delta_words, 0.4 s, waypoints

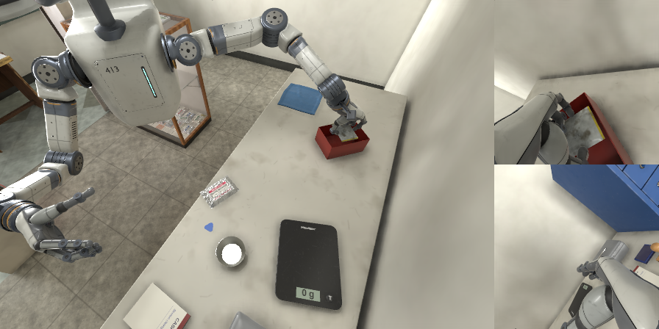R -332 408 173, 93 -3 35, 36 5 -93, 96, tips 15 -12 123, 21 106 124, 4 106 125, -13 107 122, -28 104 102. L 333 593 565, -1 100 -1, -97 -1 -23, 36, tips 15 -12 111, 15 -81 112, 6 -45 62, -10 -42 56, -22 -42 51. Camera 1533, -3 81 59, 100 4 0

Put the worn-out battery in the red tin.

R right 0 L right 5 down 30 away 5 tipaway 0 close 16t500490498i501510498m500500500r500500500l501501501
